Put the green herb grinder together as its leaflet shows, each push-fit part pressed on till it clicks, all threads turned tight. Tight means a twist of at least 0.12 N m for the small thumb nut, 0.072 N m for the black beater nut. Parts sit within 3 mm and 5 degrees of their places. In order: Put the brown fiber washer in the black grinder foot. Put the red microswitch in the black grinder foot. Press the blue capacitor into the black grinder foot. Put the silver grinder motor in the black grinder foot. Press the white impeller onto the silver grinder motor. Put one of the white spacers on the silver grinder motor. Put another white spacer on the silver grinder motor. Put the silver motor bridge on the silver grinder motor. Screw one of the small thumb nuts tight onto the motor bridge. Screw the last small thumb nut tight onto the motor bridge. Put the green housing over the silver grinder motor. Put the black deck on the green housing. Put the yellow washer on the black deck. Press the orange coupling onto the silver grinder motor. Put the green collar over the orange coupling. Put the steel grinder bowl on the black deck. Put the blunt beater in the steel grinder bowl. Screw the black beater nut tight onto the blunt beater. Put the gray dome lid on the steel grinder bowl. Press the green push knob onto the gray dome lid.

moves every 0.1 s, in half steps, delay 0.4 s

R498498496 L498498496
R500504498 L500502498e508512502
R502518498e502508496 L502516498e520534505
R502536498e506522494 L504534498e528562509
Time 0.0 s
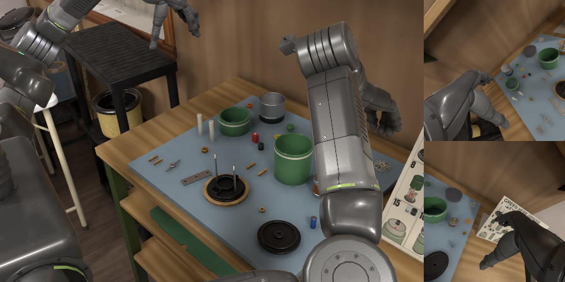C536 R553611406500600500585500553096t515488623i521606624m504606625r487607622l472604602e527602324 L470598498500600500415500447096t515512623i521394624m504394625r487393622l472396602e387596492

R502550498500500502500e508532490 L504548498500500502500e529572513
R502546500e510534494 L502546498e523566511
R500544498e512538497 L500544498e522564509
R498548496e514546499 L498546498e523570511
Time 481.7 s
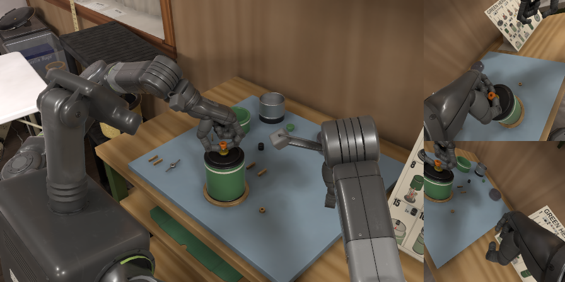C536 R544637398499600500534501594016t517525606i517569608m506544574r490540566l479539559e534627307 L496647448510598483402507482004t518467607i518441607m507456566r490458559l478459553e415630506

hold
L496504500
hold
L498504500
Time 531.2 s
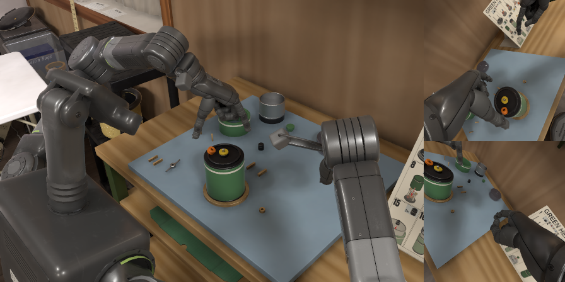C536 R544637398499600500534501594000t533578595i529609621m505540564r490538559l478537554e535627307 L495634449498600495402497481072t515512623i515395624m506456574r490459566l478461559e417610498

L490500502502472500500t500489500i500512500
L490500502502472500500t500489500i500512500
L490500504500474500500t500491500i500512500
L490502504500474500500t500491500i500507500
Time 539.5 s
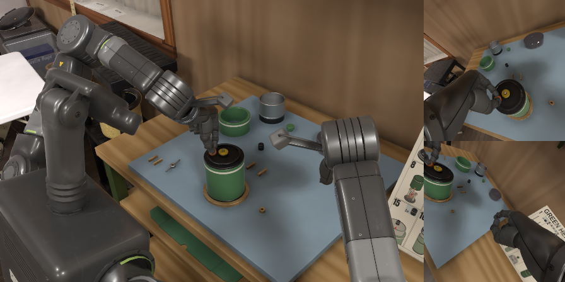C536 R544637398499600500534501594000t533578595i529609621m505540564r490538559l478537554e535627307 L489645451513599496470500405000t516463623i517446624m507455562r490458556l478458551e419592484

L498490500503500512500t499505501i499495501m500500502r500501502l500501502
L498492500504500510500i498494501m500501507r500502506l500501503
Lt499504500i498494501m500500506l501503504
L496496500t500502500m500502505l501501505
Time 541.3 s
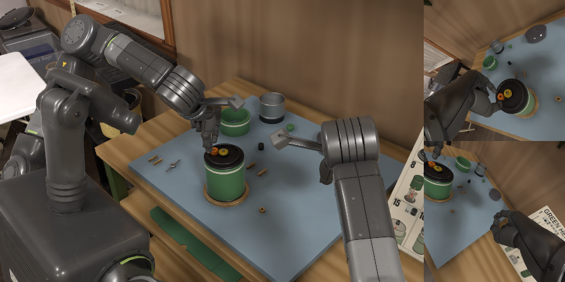C536 R544637398499600500534501594000t533578595i529609621m505540564r490538559l478537554e535627307 L489644451500600500467500406011t515471624i515435625m506457574r490460566l478461560e423591481

L498504502500506498500
L498504500
L498504500
L498498500
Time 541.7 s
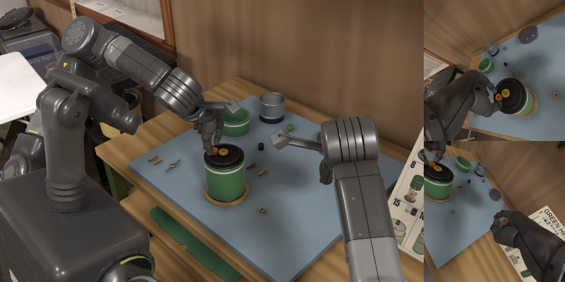C536 R544637398499600500534501594000t533578595i529609621m505540564r490538559l478537554e535627307 L490646451500600500458500409011t515471624i515435625m506457574r490460566l478461560e422593484

hold
L496498502t501500501
hold
hold
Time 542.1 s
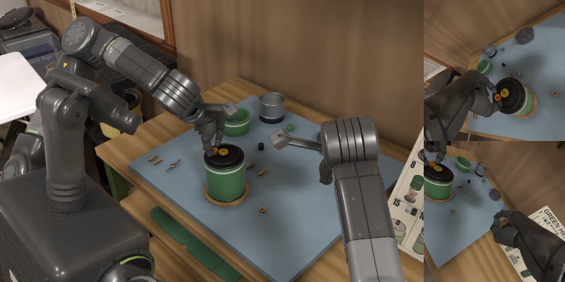C536 R544637398499600500534500594000t533578595i529609621m505540564r490538559l478537554e535627307 L490646451500600500456500410010t514471624i515435625m506457574r490460566l478461560e422593484

hold
L498498500500498500500t499499500i500502501
L498500500500492500500t499495499i500502500l500500499
L498500498500486500500i500504499m500500497r500500497l500500497
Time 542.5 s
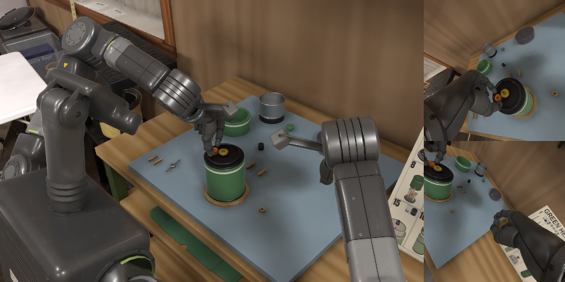C536 R544637398499600500534501594000t533578595i529609621m505540564r490538559l478537554e535627307 L490646451500600500456500410010t516471625i515435625m506457574r490460566l478461560e422593484

L498500498t500501500i500501500m500500501r500500501l501500500
L498500500m500500501r500500501
hold
L496502502
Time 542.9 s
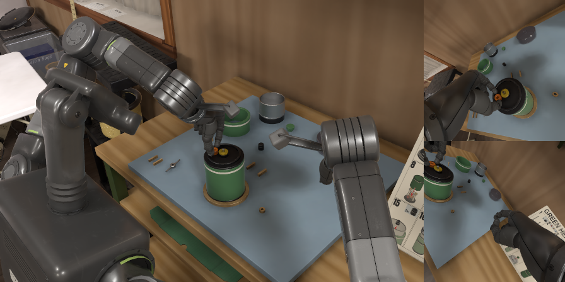C536 R544637398499600500534501594000t533578595i529609621m505540564r490538559l478537554e535627307 L490646451500600500459500409006t515468624i516437625m506457574r490460566l478461559e422593483

hold
L498502500500498500500
Li499499500
hold
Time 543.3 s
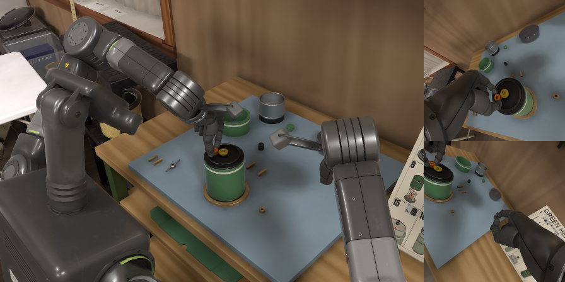C536 R544637398499600500534501594000t533578595i529609621m505540564r490538559l478537554e535627307 L490647451500600500462500407008t515470624i516437626m506457574r490460566l479461560e423593483

hold
Lt500496500i500504500
Lt500494500i500505500
Lt500497500i500504500
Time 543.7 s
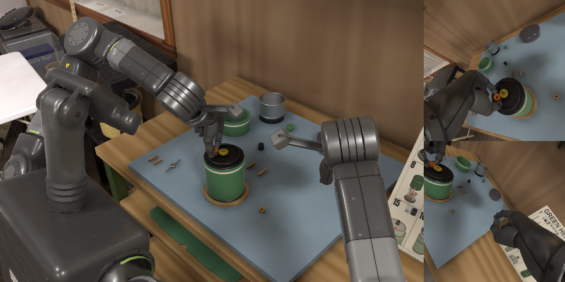C536 R544637398499600500534501594000t533578595i529609621m505540564r490538559l478537554e535627307 L490647451500600500463500407008t515470624i515437626m506457574r490460566l479461560e424593483

L496500500t501496498i501505498
Lt501491497i502509497m500500497r500500497l500500498
hold
Lt500494498i500505498m500500497r500500497l500500497
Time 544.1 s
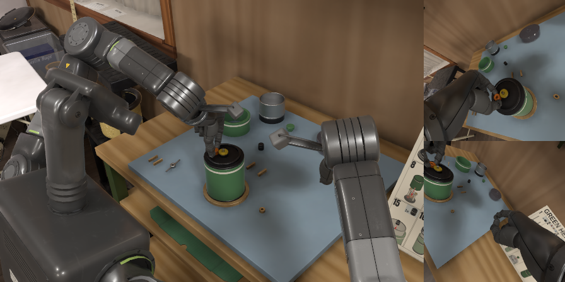C536 R544637398499600500534501594000t533578595i529609621m505540564r490538559l478537554e535627307 L490647451500600500463500407006t515468625i515439626m506457574r490460566l479461560e424593483

L498500500t501494498m500500497r500500497
Lt501495499m500500497r500500497l500500498
Lt501496499i501504499m500500497r500499498l500499498
Lt501495499i501505499m500500497r500499498
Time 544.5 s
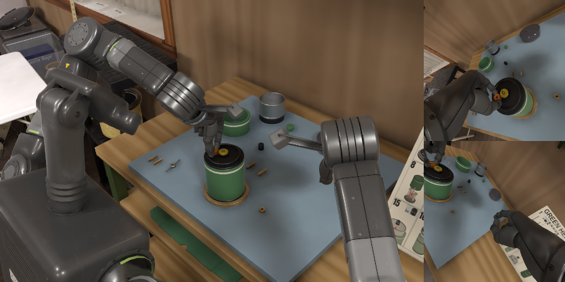C536 R544637398499600500534501594000t533578595i529609621m505540564r490538559l478537554e535627307 L490647451500600500463500407005t515468624i516440626m506456571r490460564l479461558e424593483

Lt501493498i501506498l500499498
L498502500t501492498i501507498m500500498r500499498
Lt501491498i501508498m500499498l500499498
Lt501492498i501507498r500499498
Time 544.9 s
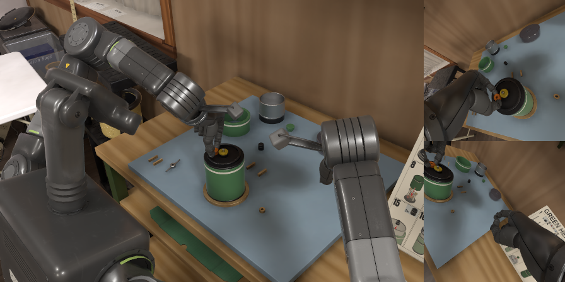C536 R544637398499600500534501594000t533578595i529609621m505540564r490538559l478537554e535627307 L490647451500600500463500407005t515468624i516440625m506456568r490459560l479460555e424593483

Li501508498m500499498
Lt501491497i501509497r499499498l500500499
L498498500t502490497
L498496500m500500499
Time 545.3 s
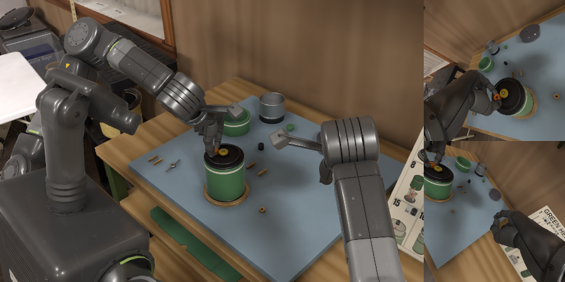C536 R544637398499600500534501594000t533578595i529609621m505540564r490538559l478537554e535627307 L490647451500600500463500407005t515468624i516440625m506455565r490458558l478459553e424593483

L496492500l500500499
L496488500t501493498i501506498
L496484500t501496499i501503499m500501501r500500501l501500501
L496482500m500501503r500501502l501501502
L498482500m500501503r500501503l501501503
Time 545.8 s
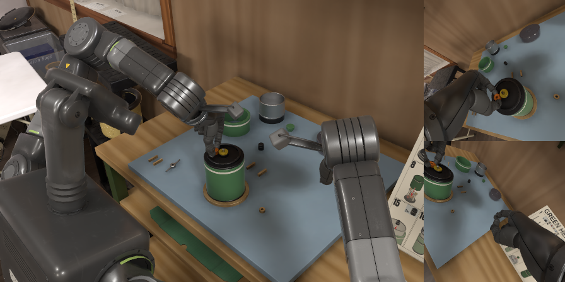C536 R544638398499600500534501594000t533578595i529609621m505540564r490538559l478537554e535627307 L490647451500600500463500407005t515468624i516440625m506455564r490458556l478459552e424593483

L498488500i500505499m500500503
L498494500
hold
hold
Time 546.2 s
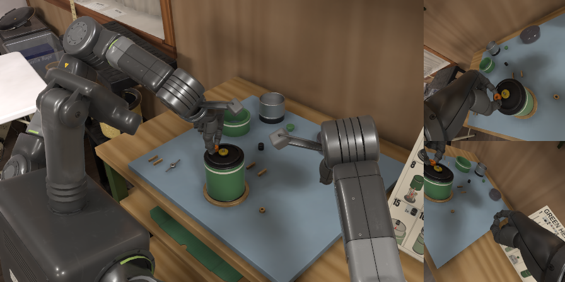C536 R544637398499600500534501594000t533578595i529609621m505540564r490538559l478537554e535627307 L490645451500600500463500407006t516468624i516439625m506456564r490458557l478459552e423592482

hold
L496498500
hold
hold
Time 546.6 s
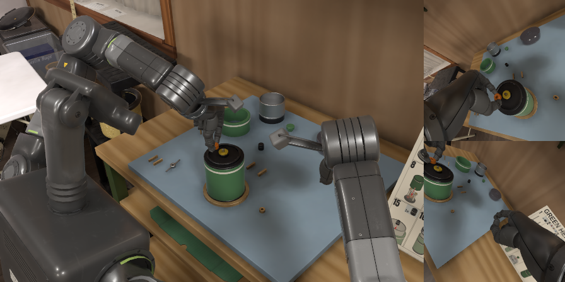C536 R544637398499600500534501594000t533578595i529609621m505540564r490538559l478537554e535627307 L490643451500600500463500407006t516468624i515439626m506456567r490458559l478460554e423592482

L496498502500502500500
L498494508500506500500
L497490516500512500500
L495488524500514500500
L494490532500516500500
L494492540500516498500
L494496546500516498500
L493500552500516500500
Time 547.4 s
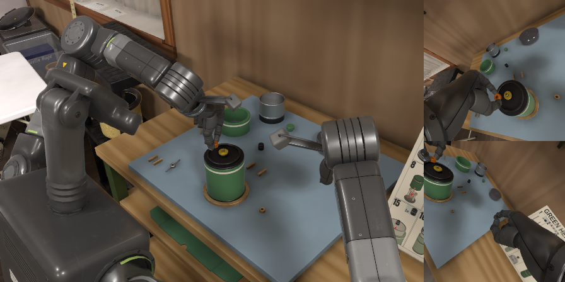C536 R544637398499600500534501594000t533578595i529609621m505540564r490538559l478537554e535627307 L490643453500600500459500409006t516468624i515439626m506456567r490458559l478460554e421592483

L493506556500516500500
L497516560500514500500
L499524558500514500500e466530530
L501536552500516500500
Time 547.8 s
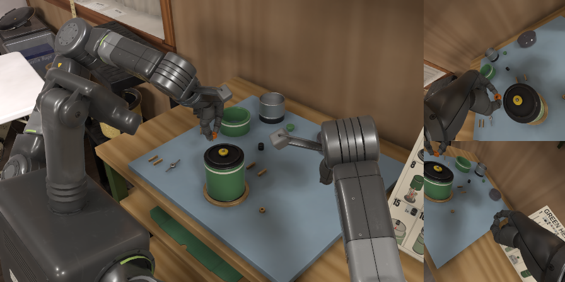C536 R544637398499600500534501594000t533578595i529609621m505540564r490538559l478537554e535627307 L489642461500600500448500415006t516468624i515439626m506456567r490458559l478460554e413597491

L502544544500516498500t500496499r500500501
L500556534500516500500
L499558524500514500500
L499560516500514500500
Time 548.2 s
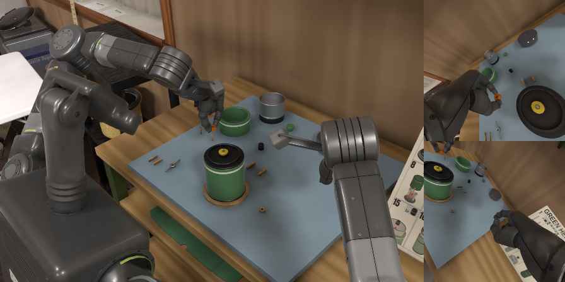C536 R544637398499600500534501594000t533578595i529609621m505540564r490538559l478537554e534627307 L489646473500600500439500421006t516468624i515439626m506456567r490458559l478460554e407603498

L500556510500516498500e487530515
L498552506500516498500
L498548504500516500500
L498542502500514500500
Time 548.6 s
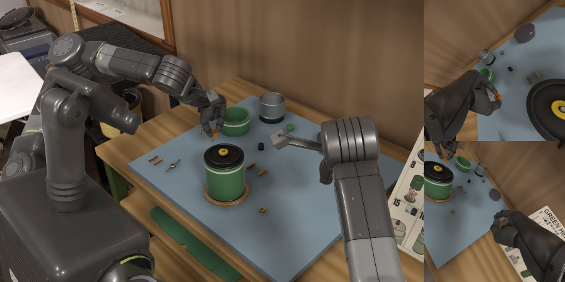C536 R544637398499600500534501594000t533578595i529609621m505540564r490538559l478537554e534627307 L490655479499600500432500427006t515468624i515439626m506456567r490458560l478460554e404610502

L498536500500514500500
L498526500500510498500
L496520502
L498510500
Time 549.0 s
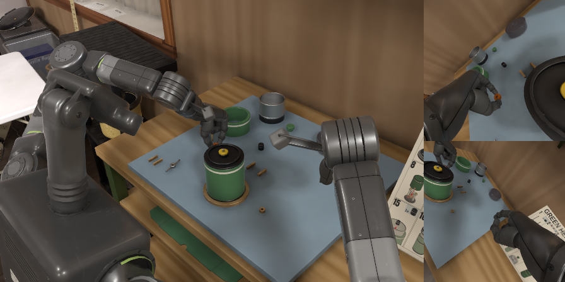C536 R544637398499600500534501594000t533578595i529609621m505540564r490538559l478537554e535627307 L490668481499600500423500436006t515468624i515439626m506456567r490458560l478460554e402617505

hold
hold
hold
hold
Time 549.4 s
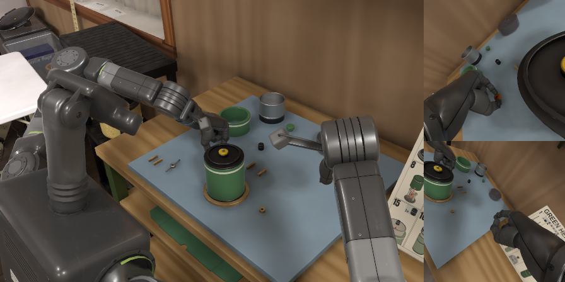C536 R544637398499600500534501594000t533578595i529609621m505540564r490538559l478537554e535627307 L490673481500600500420500440006t515468624i515439626m506456567r490458560l478460554e401620506

L498502500
L498508500
L496508500
L496506500t499497499
L498502500
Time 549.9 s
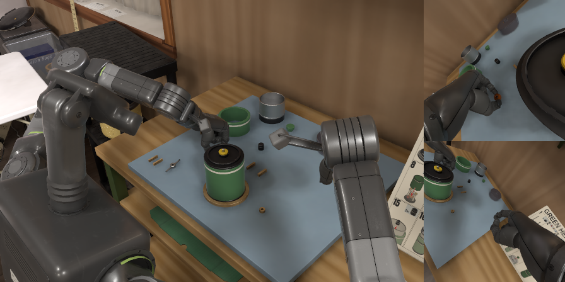C536 R544637398499600500534501594000t533578595i529609621m505540564r490538559l478537554e535627307 L490674481500600500420500440006t515468624i515439626m506456567r490458560l478460554e401620506

L498504500
hold
L498498500t501494499i501505498
Li501506498r500500499
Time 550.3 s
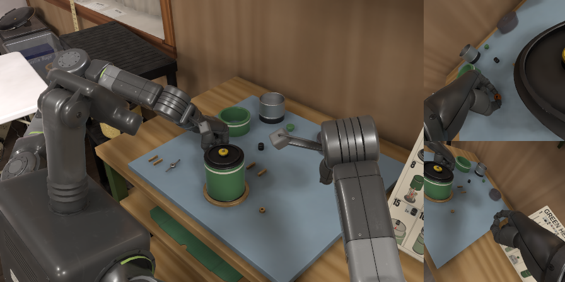C536 R544637398499600500534501594000t533578595i529609621m505540564r490538559l478537554e535627307 L490676481500600500420500440006t515468624i515439625m506456567r490458560l478460554e401621507

Lm500500499
Ll500500499
Lr500500499
hold
